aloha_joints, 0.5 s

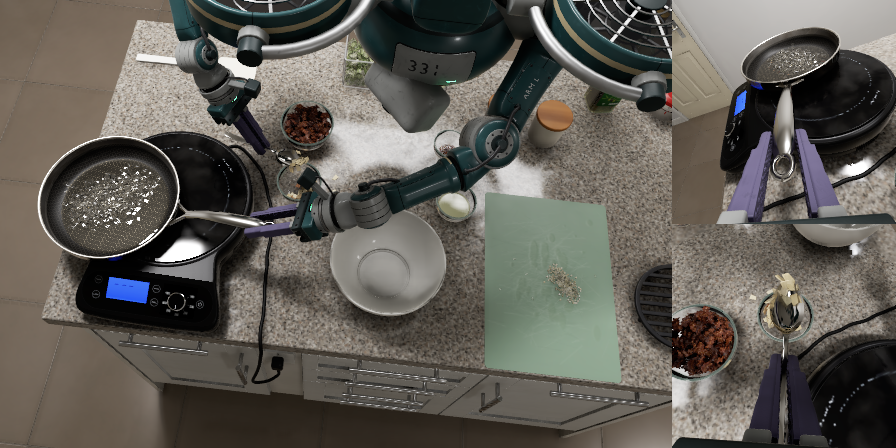R joints 57 116 -109 129 -66 31 -84, 137 -291 109, 20 47 -86, 91 -40 -1, 6. L joints 57 -16 -78 47 -83 35 -67, 332 -268 157, 1 -86 -51, -97 11 -20, 26. Torso joints 724. Camera 790 -113 1159, -43 -1 -90, -11 99 4
[0.995, -0.271, -1.365, 0.827, -1.445, 0.609, -1.171, 0.32, 1.002, 2.023, -1.898, 2.246, -1.159, 0.537, -1.465, 0.08, 0.724]

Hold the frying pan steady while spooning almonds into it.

[0.992, -0.268, -1.371, 0.832, -1.454, 0.589, -1.148, 0.00, 1.068, 2.142, -1.772, 2.162, -0.987, 0.754, -1.548, 0.00, 0.724]
